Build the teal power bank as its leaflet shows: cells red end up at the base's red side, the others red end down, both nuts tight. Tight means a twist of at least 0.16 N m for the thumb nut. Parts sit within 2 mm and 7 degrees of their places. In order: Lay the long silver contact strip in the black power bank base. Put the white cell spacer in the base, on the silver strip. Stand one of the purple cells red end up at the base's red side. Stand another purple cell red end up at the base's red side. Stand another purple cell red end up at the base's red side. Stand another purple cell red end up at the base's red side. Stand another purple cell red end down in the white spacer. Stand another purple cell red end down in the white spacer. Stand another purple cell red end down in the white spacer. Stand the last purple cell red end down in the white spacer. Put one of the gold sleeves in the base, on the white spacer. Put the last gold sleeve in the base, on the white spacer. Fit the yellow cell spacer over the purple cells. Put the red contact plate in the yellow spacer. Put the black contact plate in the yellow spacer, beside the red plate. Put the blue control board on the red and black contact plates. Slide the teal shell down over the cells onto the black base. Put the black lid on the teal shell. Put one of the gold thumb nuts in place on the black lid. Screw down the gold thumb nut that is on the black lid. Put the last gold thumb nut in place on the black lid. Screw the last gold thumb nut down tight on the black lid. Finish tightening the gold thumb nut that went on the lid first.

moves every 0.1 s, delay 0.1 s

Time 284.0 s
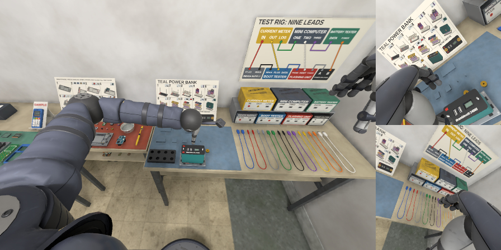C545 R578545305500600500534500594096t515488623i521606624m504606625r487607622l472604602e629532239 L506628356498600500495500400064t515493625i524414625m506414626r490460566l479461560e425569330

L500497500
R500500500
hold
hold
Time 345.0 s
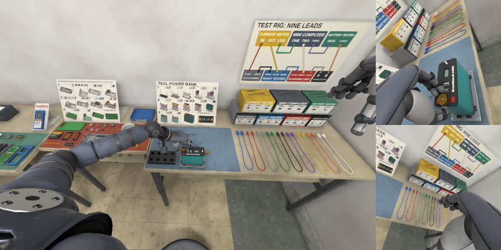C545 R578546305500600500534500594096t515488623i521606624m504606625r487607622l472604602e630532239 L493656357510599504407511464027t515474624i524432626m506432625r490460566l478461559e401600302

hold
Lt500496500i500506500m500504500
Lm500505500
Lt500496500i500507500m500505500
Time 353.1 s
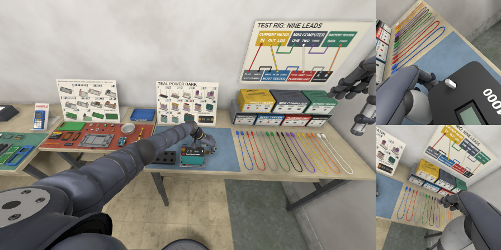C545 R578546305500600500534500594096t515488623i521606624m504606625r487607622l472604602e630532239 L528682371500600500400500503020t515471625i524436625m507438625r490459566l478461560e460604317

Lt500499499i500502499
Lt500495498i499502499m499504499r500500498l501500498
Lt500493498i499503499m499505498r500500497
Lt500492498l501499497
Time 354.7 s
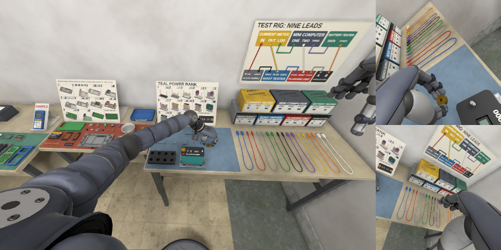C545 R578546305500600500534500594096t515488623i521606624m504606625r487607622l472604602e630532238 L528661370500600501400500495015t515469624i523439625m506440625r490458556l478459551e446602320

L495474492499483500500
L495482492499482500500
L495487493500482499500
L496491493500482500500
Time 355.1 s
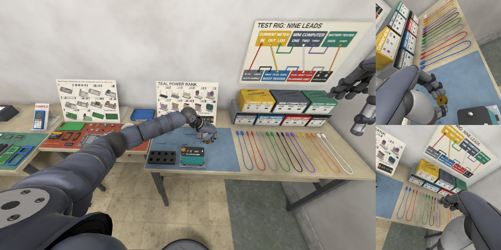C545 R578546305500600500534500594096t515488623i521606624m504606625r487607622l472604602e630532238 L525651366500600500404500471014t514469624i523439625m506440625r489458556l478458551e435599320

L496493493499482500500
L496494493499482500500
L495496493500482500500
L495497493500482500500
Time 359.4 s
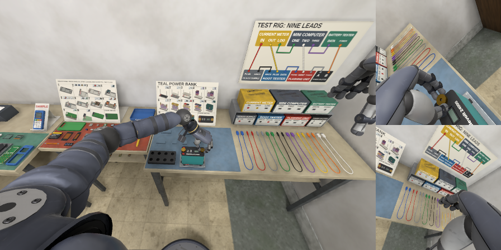C545 R578546305500600500534500594096t515488623i521606624m504606625r487607622l472604602e630532239 L518656356499600500404499529014t516469624i524439625m506440625r490457556l478458551e430595322

L500500500500550500500
L500500500500549500500
L500500500500541500500
L499499500500529500500t499491497i499504499m500505498e536486503
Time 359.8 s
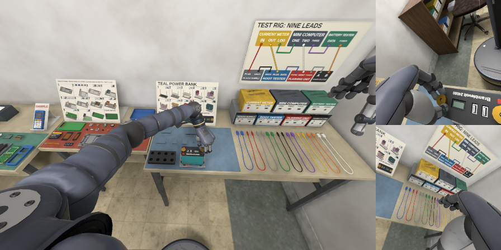C545 R578546305500600500534500594096t515488623i521606624m504606625r487607622l472604602e630532239 L518656356501600500447501585014t516469624i524439625m506440625r490457556l478458551e451591326

L499500500501508501500t500497499i500501499m500502499
L499500500501487501500t500501500i500499500m500499500
L499499500500468500500t500502500i500498500m500498500
L499499500500455500500t500503500i500497500m500497500e446509497
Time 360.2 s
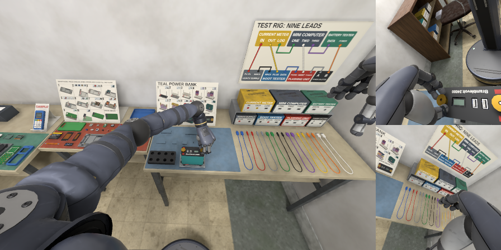C545 R578546305500600500534500594096t515488623i521606624m504606625r487607622l472604602e629532239 L518656356500600500448500585017t515470624i524438625m506439625r490457556l478458551e456589327

L499499500500450500500t501503500i500496500m500497500
L499499500500450499500m500497500
L500499499500452499500i500499500
L501499499501455499500
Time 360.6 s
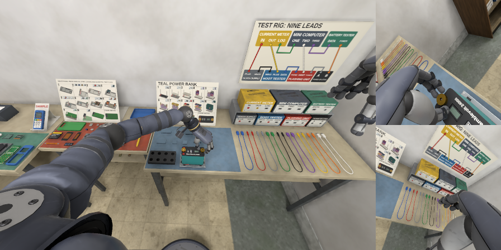C545 R578546305500600500534500594096t515488623i521606624m504606625r487607622l472604602e630532238 L518655356499600500405499531024t516473624i524434625m506435625r490457556l478458551e435593324

L501500499501458499500t499500500i500500501m500498500r500500503l500501501e475506489
L501500499500459499500i500499500r500503506l501502505e484521481
L501500499500458499500i500499500r500501504l501502504e495538472
L500500500500454500500r500502506l501502506e504543469
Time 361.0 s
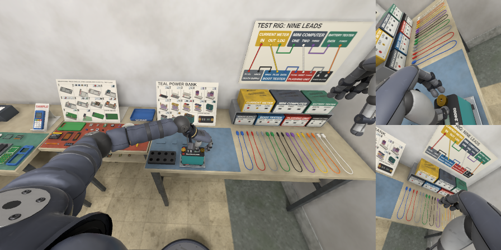C545 R578546305500600500534500594096t515488623i521606624m504606625r487607622l472604602e630532238 L518655356500600500405500469025t515474624i524434625m506433625r490459560l478460553e423597318

L500500500500452500500m501499500r500501505
L500500501501450500500r500502503l500500504
L500500501501449501500r500500502l500500502
L500501500500449501500
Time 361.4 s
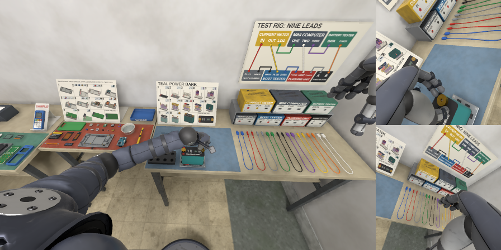C545 R578546305500600500534500594096t515488623i521606624m504606625r487607622l472604602e630532239 L518655356501600500456500410026t515473624i524433625m507432625r490460565l478461559e431615306

L501502500500449501500t500495500i500504500m500504500
L501502500500449501500
L501501499500454501500i500504500m500505500
L500500499500472502500t501499500i500499500m499500500
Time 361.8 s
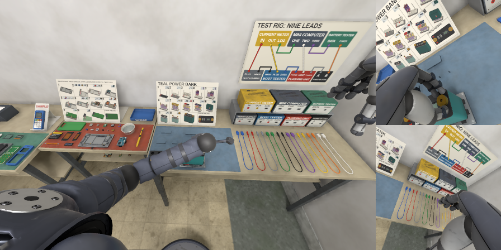C545 R578546305500600500534500594096t515488623i521606624m504606625r487607622l472604602e630532239 L518656356502600500518500402020t514471625i524436625m507436625r490460566l478461559e446621301

L500500499500490502500t501495498i499501499m500501499r500500499
Lt501490497i499503499m500503498r500500497l501499498
Lt501488496i499505498m500504498l501499497
L499500500500505500500t501491498i500503500r500500497e493498504
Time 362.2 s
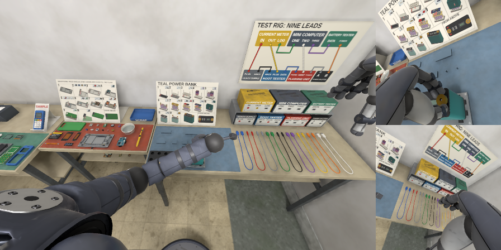C545 R578546305500600500534500594096t515488623i521606624m504606625r487607622l472604602e630532238 L518656356500600500534500406017t515469624i523438625m506437624r490460564l479461558e453622299

L500500501500525500500t501490497i500504499r500500497l501500498e472495508
L500500501500546500500t501489497m500504499l500500498
L499500500499556500500t500489497i499505499m500505499r500500497l500500498
L499500499499557500500t500488497l500500498
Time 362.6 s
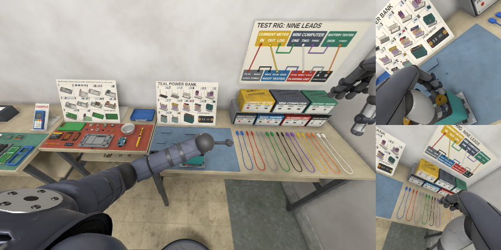C545 R578546305500600500534500594096t515488623i521606624m504606625r487607622l472604602e630532239 L518656356499600500480500402015t516468624i524438625m506438624r490460560l479460555e438618304

L499500500500557500500r500499497l500499498e457473519
L500500500500556499500l500499498
L500500500499552499500r500499498l500499498
L500500500499548499500
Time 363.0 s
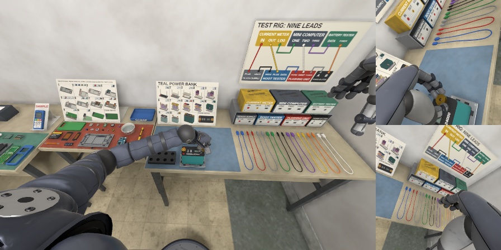C545 R578546305500600500534500594096t515488623i521606624m504606625r487607622l472604602e630532239 L518655356499600500421499439015t516468624i523438625m506438625r490459558l478459553e426609310

L499500501499546499500e501475520
L500500501500545499500r500499499l500499499
L500500501500545499500
L500500500499548499500
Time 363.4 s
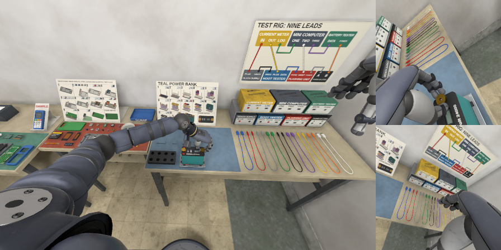C545 R578546305500600500534500594096t515488623i521606624m504606625r487607622l472604602e630532239 L518655356499600501400499509015t516468624i523438625m506437625r490458556l478458551e428599319

L501500500499552500500
L501500500499555500500t498489497i499506498r499499499
L501500499500555500500
L501500499500548500500
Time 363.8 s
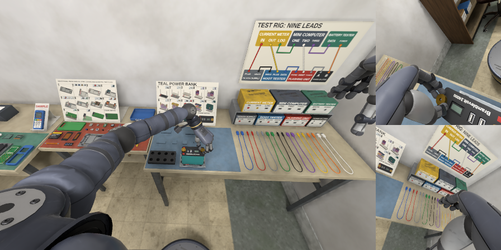C545 R578546305500600500534500594096t515488623i521606624m504606625r487607622l472604602e630532238 L518656356500600500428500569015t516468624i523438625m506437625r490458556l478458551e443596323

L501499499499536500500t499491497i500504498m500504498e544482505
L501499499499513500500t500496499i500501500m500502500
L500500499500490501500t501500500i500499500m500499500
L500499499500470500500t500501500i500497500m500497500
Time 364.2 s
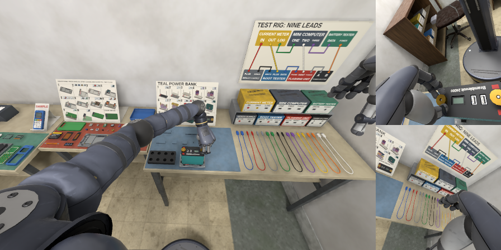C545 R578546305500600500534500594096t515488623i521606624m504606625r487607622l472604602e629532238 L518655356500600500454500589017t515469624i524438625m506437625r489457556l478458551e456591326

L500499499500457500500t500503500i500496500m500496500
L499499500500451500500e445511491
L499499500500449500500m500499500
L500499499500450499500t500502500r500501502l500501501
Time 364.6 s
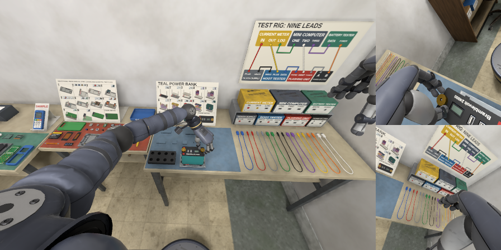C545 R578546305500600500534500594096t515488623i521606624m504606625r487607622l472604602e630532238 L518655356499600500413499549023t515472624i524434625m506433625r489457556l478458551e441595324

L501500499500453499500i500499500m500499500r501502506l501502505
L501500499501454499500m500499500r500501504l500501503e475519480
L501500499501453499500r501502504l501502505e487535470
L500500499500451499500r500501505l500500503e497537469
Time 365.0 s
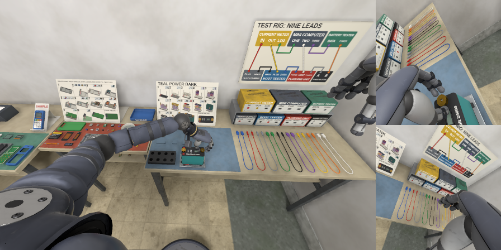C545 R578546305500600500534500594096t515488623i521606624m504606625r487607622l472604602e630532238 L518655356500600500402500481025t515473624i524433625m506433625r490459560l478459555e426599318

L499500500500451500500
L500500500501451500500l500500502
L501500501501450501500r500500502
L501501501500449501500
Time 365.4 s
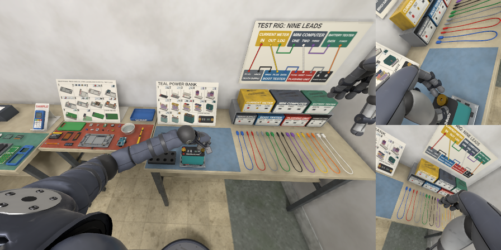C545 R578546305500600500534500594096t515488623i521606624m504606625r487607622l472604602e630532239 L518655356501600500438500421025t515473624i524433625m506433625r490460565l478460558e427613307

L500502500500449501500l501500501
L500503499500449501500t500495500i500503500m500504500l501501501
L500502499500449501500
L500501499500460501500t500495500i500503500m500504500e542504494
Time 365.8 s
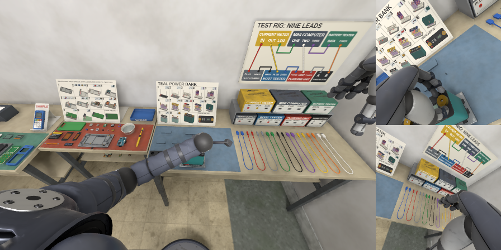C545 R578546305500600500534500594096t515488623i521606624m504606625r487607622l472604602e630532239 L518656356501600500517500401021t514471625i524435625m506435625r490460566l479461559e449623298

L500500499500480502500t501501500i500504501m500504501
Lt501496499i500499500m500501500
Lt502492498i500501499m500502499r500499498l500499498
Lt502486496i499503498m500503497r500500497l501500497
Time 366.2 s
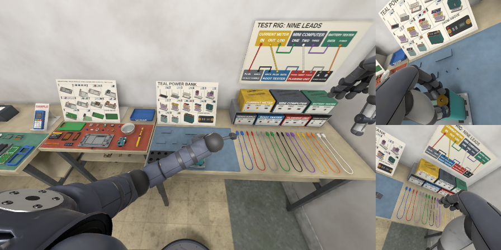C545 R578546305500600500534500594096t515488623i521606624m504606625r487607622l472604602e629532239 L518655356500600500534500406019t514471625i524437625m506438625r490460566l479461559e454623298

hold
L500500500500500500500t501487496i499504499m500504498r500500497l501500497
L500500501500507500500i499505499r500500497
L500500501500527500500m499505499r500500497l500500498
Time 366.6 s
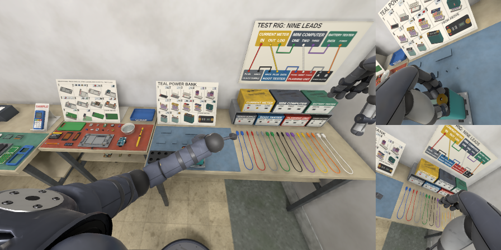C545 R578546305500600500534500594096t515488623i521606624m504606625r487607622l472604602e629532239 L518655356500600500533500406016t515468624i523437625m507437624r490460562l479461556e454623298

L499500501500547500500m499505498r500500497l500500498
L499500500500555500500l500500498e446486514
L500500500499557500500i500506498r500499497l500499498
L501500500499557499500
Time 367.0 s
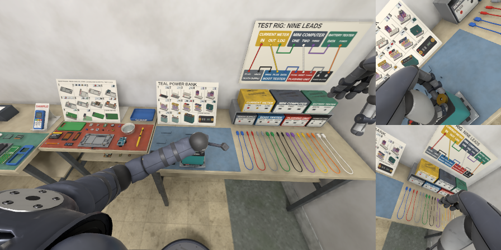C545 R578546305500600500534500594096t515488623i521606624m504606625r487607622l472604602e630532239 L518656356499600500468500405015t516468624i523437625m506439624r491460559l479461553e439620301

L501500500499556499500
L501500500500551499500t500487496m500503499r499499499l500499499
L501500500500547499500
L501500499499546499500e500470525
